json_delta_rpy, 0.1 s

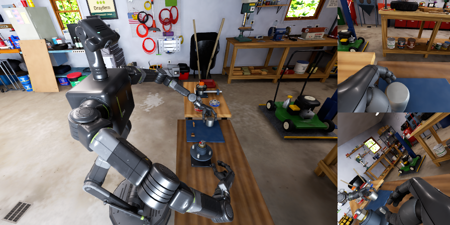R 527 -134 121, -34 92 -17, 94 35 0, 14, tips 15 31 125, 24 58 126, 7 61 125, -10 40 66, -21 40 59. L 567 330 41, 17 -60 -78, -96 -27 0, 76, tips 15 -1 125, 24 -92 126, 6 -92 125, -10 -40 66, -21 -39 60. Base. Camera 349 -615 776, -8 81 -57, 100 7 -4

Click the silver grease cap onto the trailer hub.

{"right": {"grip": 0.03, "thumb": {"thumb_x": 0.0, "thumb_y": 1.9, "thumb_z": 0.0}, "index": {"index_x": 0.1, "index_y": -1.7, "index_z": 0.1}, "middle": {"middle_x": 0.0, "middle_y": -1.6, "middle_z": 0.0}}, "left": {"position": {"x": 0.4, "y": 0.0, "z": -0.5}}}
